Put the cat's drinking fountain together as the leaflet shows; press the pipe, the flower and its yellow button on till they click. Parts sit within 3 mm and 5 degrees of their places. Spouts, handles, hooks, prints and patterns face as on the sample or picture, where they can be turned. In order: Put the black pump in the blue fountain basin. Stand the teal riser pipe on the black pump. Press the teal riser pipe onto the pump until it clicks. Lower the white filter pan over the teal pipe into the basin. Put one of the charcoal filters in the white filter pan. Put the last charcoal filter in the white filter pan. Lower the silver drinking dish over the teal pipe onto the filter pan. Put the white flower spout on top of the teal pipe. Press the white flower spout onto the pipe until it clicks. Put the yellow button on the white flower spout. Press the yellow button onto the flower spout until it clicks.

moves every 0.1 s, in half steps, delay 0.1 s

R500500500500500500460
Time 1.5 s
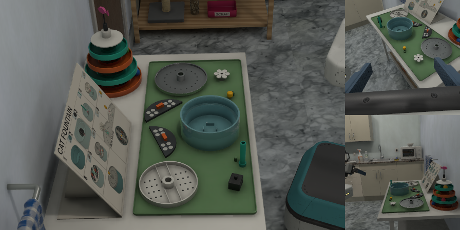C540 R579736707454548425414497550110e642639699

R497504490500500500460
R494508475503500499460
R487516451505498498460
R480524430506498496466
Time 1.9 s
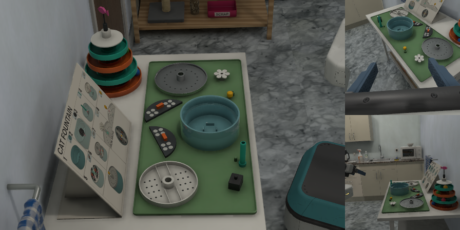C540 R578738701455550426413497550081e641638697

R475530413508498494500
R473532406511498493500
R472532402511496491500
R472532402513496492500
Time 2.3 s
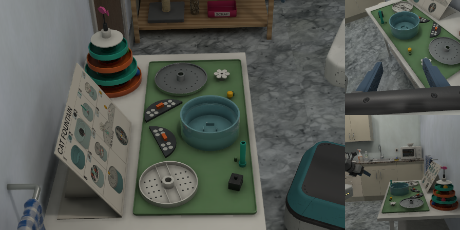C540 R572745681460558429412498548063e640637689

R472532402513498494500
R473532400511498493500
R472532402511496493500
R471532401513496494500
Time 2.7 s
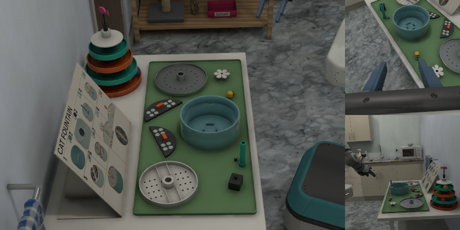C540 R566752659465566434411498545056e637637682

R471532401513498494500
R472532402511498493500
R471530401511498493500
R471532401513496494500
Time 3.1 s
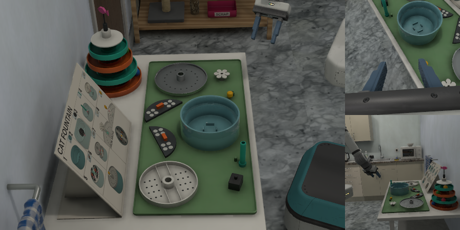C540 R561759638470574440410499543056e629638674

R471532401513496494500
R471532401511498493500
R471530401510498495500
R471532401512496496500
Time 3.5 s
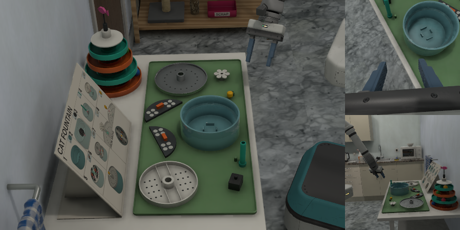C540 R555766616475580446409499541056e620642663

R471532401513496494500
R471532401513498494500
R471532401511498493500
R471532401511496493500
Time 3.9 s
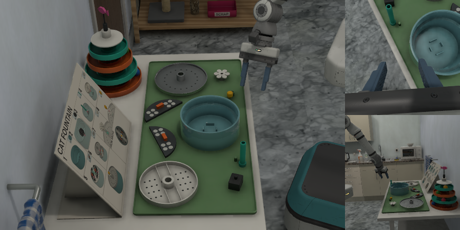C540 R549774595480586454408499539056e611650649

R470532403512496496500
R472532404512498496500
R474532404513498494500
R472534404513498494500
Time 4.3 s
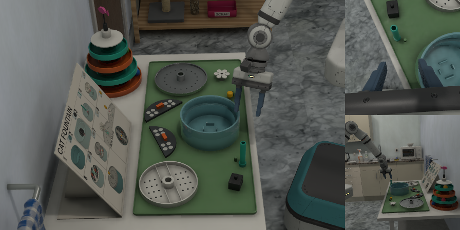C540 R543781573485591462407500536056e604660634

R472536404512498496500
R473538406512498496500
R473538406512498496500
R472540408510496495500
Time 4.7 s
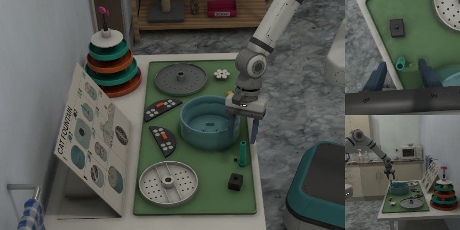C540 R537789552489595471406500534056e597677619

R476540422508498496500
R482536443505500498500
R491524465
R496510486
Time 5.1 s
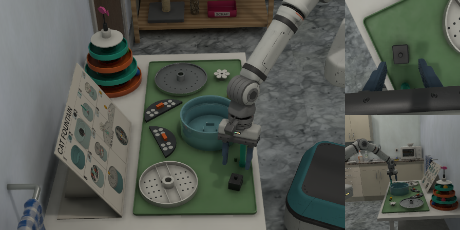C540 R534797539492597476406500533056e594692610

hold
hold
R500502500
R500518494
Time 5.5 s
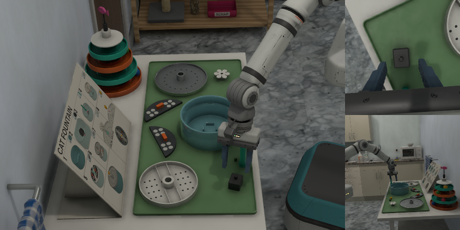C540 R534797539492597475406500533056e594692610

R500536487
R500542487
R499534491
R499524496
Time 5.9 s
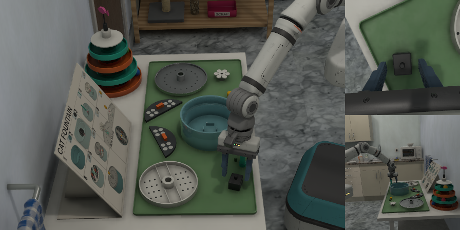C540 R534805536492597475406500533056e593699608

R499518497
hold
R500502500
hold
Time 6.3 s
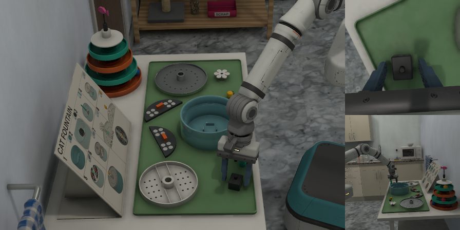C540 R533807536492597475406500533056e592700607

hold
R500498500500500500460
R500498500500500500460
R500500500500500500460
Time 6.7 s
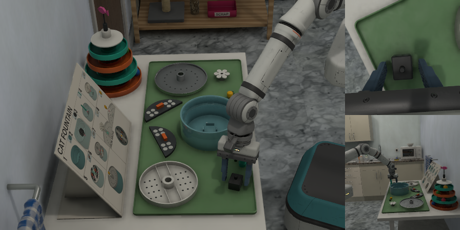C540 R533807536492597475406500533050e592700607

R500500500500500500460
R500500500500500500460
hold
hold
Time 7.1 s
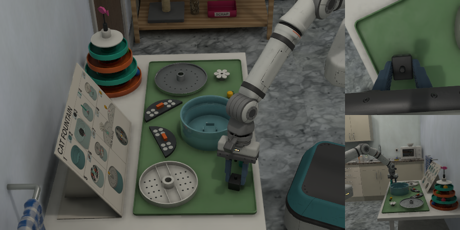C540 R533807536492597475406500533034e592700607

hold
R500480500
R500458500500498500500
R498430506500496500500
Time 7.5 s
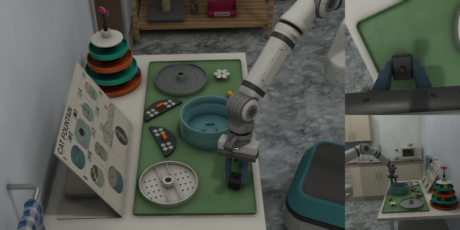C540 R533803536492596475405500533034e593698608

R496412518500494500500
R491406537500492500500
R487416557500490500500
R481434574500490500500
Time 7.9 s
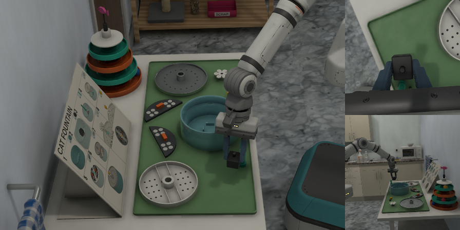C540 R531785543493596474404500527034e595684615

R479452586503488499500
R478470596503488499500
R476484600500490500500
R474500601500490500500
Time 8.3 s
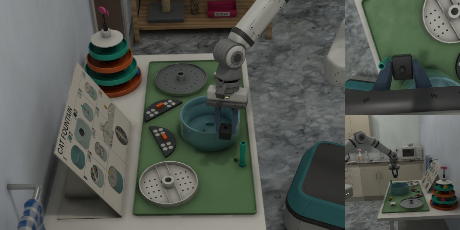C540 R526777563495597474402500519034e593674627

R474512601500488500500
R475528597500488500500
R476538593500490500500
R480552584500490500500
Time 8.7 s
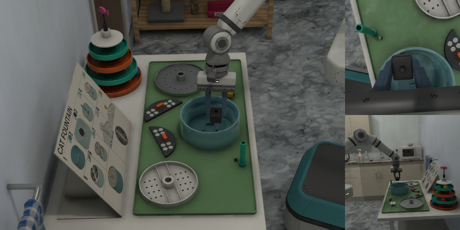C540 R520783585497596474401500511034e588673637

R482562572502490501500
R490562547502492501500
R496552524500496500500
R499530508
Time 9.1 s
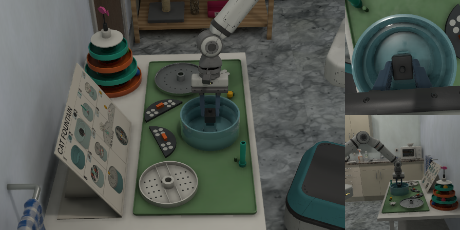C540 R518796596499597474400500505034e582679641

R499508502
hold
hold
R500520500
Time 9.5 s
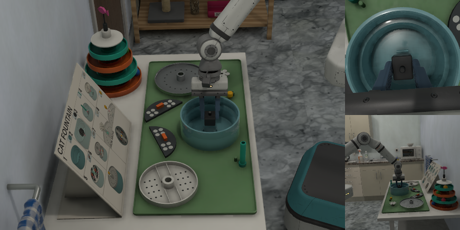C540 R517797596499597474400500505034e582679641

R497540501
R497538501
R500522500
R502514501
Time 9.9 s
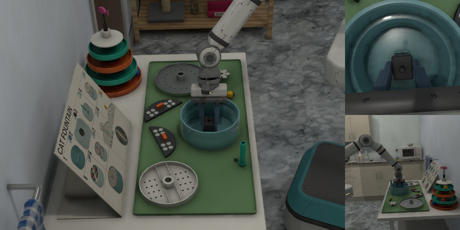C540 R517804596499597474400500505034e579684640

R500514500
R500510500
hold
R500502500502500501500
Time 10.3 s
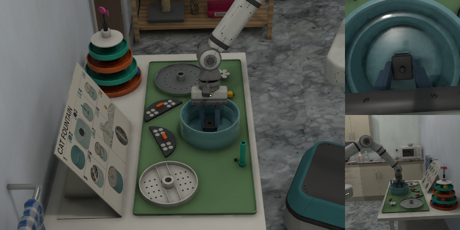C540 R517806596499597474400500505034e578685639

hold
hold
R500504500500500500514
R500502500
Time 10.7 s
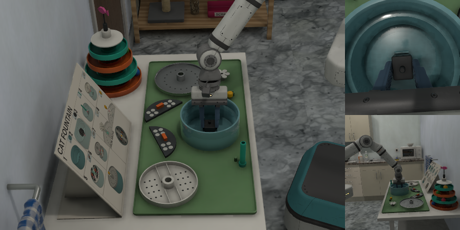C540 R517806596499597474400500505034e578685639

hold
hold
hold
hold
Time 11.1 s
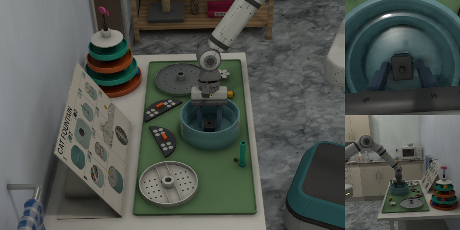C540 R517806596499597474400500505048e578685639

hold
R500498500
R500496500
R499484502
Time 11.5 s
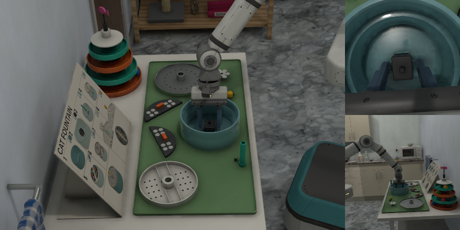C540 R517806596499597474400500505048e579685639

R501470503
R504450501
R506434496496502501500
R518430479485508501500
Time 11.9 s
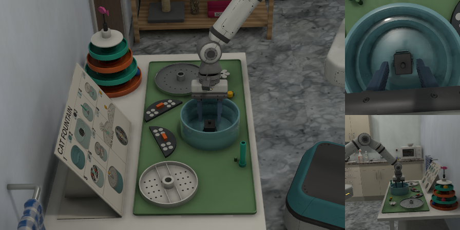C540 R518796596499596473400500506048e582678641

R531438460476516502500
R539450448471518505500
R540462444471518505500
R538470445471518505500
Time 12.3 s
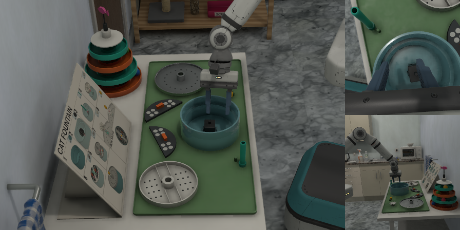C540 R526785586492589455402500518048e590668642

R538476445472516507500
R535482448475516506500
R531486453477514507500
R528490457478512507500
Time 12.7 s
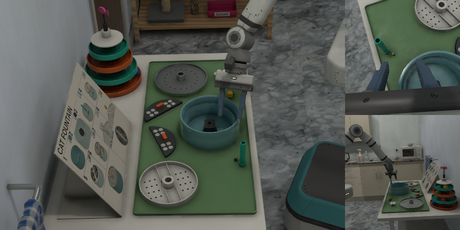C540 R533781575482578441404500529048e596664640

R525492458478514507500
R526494456481514506500
R524500455483512507500
R519510458485508506500
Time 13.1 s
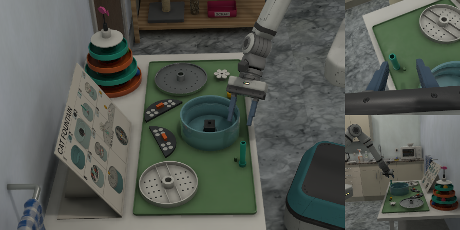C540 R539780566472568433408500538048e599663635

R515520463490506505500
R507516479
R503504492
hold
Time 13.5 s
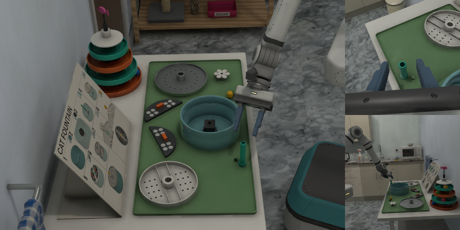C540 R541783560469565430409500541048e599666631

hold
R497526490500500500491
R493548483
R492554480
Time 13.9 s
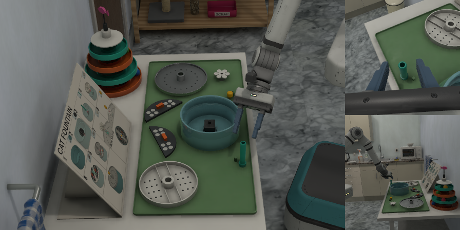C540 R541788559469565430409500541048e597670629

R491542482
R496530486
R497522490
R498512495
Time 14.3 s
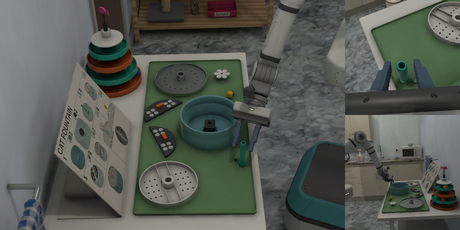C540 R539795555469565430409500541039e593676625

hold
hold
hold
R500498500500500500461
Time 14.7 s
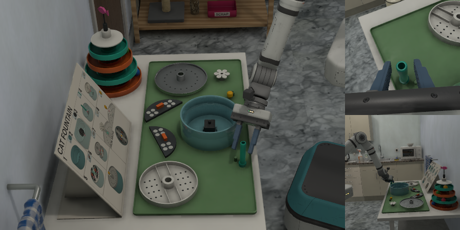C540 R539796555469565430409500541039e593677624

hold
hold
R502500501
hold
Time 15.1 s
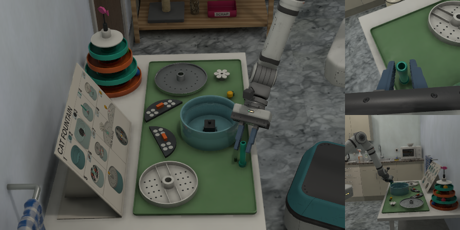C540 R539796555469565430409500541017e593677625

hold
hold
hold
hold
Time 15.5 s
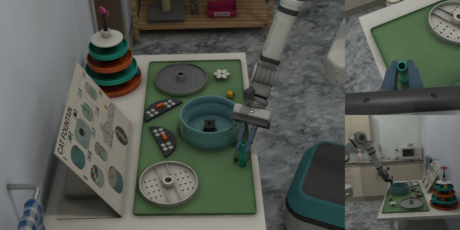C540 R539796555469565430409500541016e593677625

hold
hold
hold
R500482500
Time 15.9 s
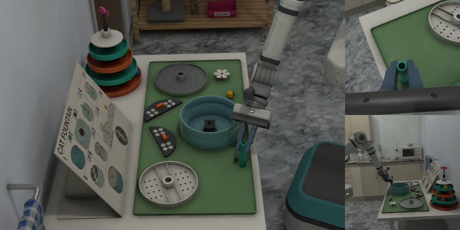C540 R539796555469565430409500541016e593677625

R499460502
R495436509500504500500
R489422520500508500500
R476424540500512500500
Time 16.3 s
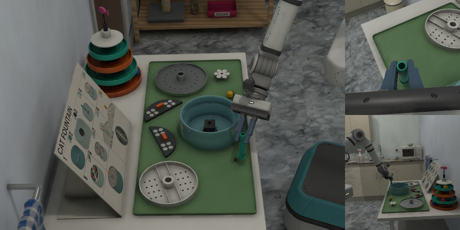C540 R538783557467564431410500543016e598668629

R464434562500516500500
R454452577500518500500
R450466584500520500500
R449482588500520500500
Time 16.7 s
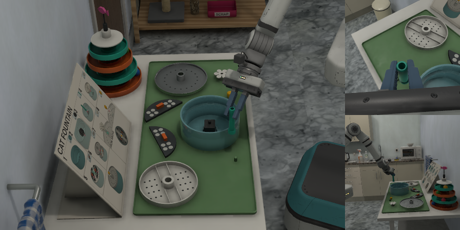C540 R529772573458564436416500555016e601660640

R449496588500520500500
R449514586500518500500
R454530577502516501500
R468542555502512501500
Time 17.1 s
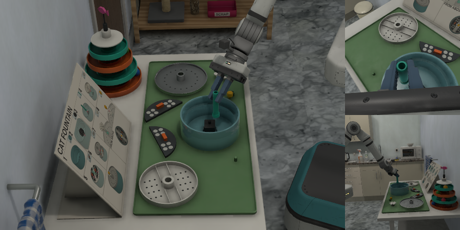C540 R518774591450564442425500566016e596661647

R484542528500508500500
R494526511
hold
hold
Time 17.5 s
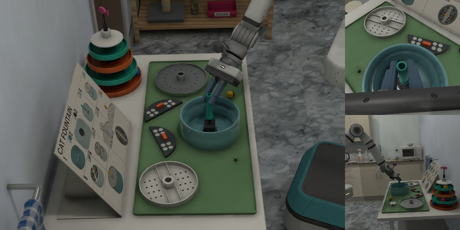C540 R515780595448564444427500568016e592664647

hold
R499506497
R499510496499500502500
R499510496
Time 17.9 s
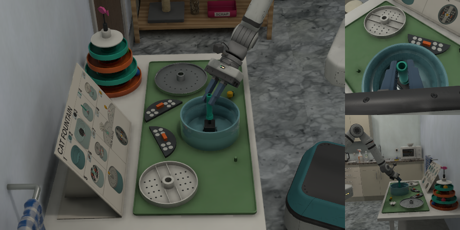C540 R515781595448564444427500568016e591665647

R501510498
R500514500
R500520500
R500520500
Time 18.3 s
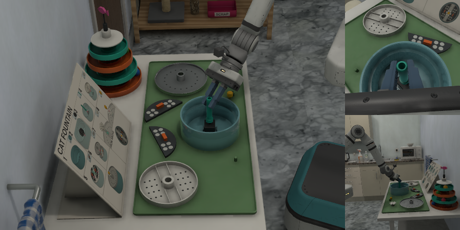C540 R515784594447564444427500568016e590667646

R500524500
hold
hold
R498508499498500499500
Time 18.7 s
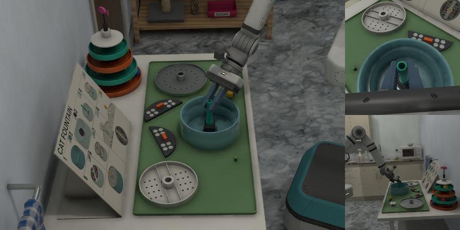C540 R515786595447564444427500568016e589668646

hold
hold
R499508497501500498512
R499506497
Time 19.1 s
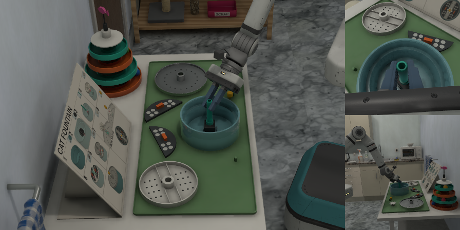C540 R515786595447564444427500568016e588668646

R499506497500500500500
hold
hold
hold
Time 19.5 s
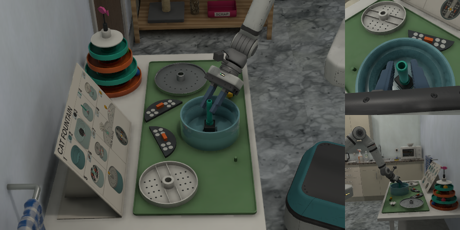C540 R515787594447564444427500568028e588669646

R500496500
R501484503
R503474503
R505468504
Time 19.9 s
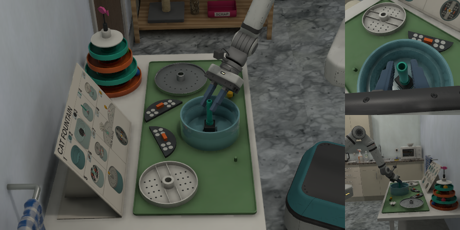C540 R515784595447563443427500568028e590667646

R503466503
R502464505
R503468503
R501480503
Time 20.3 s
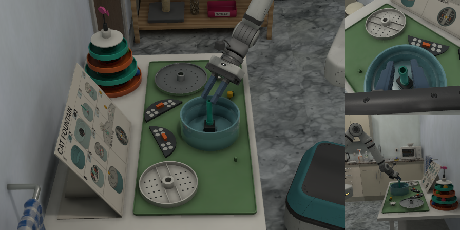C540 R516777596447563444427500568028e594662648

hold
R500500500
hold
R500500500500500500472
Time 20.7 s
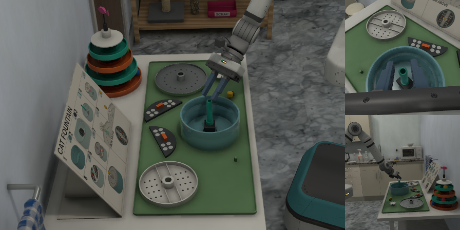C540 R516776596447564444427500568028e594661649

R500502500
R500506500
R500508500
R500510500
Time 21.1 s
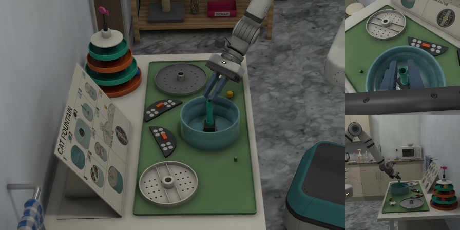C540 R516777596447564444427500568009e594662648

R500512500
R500516500
R502522501
R502532501
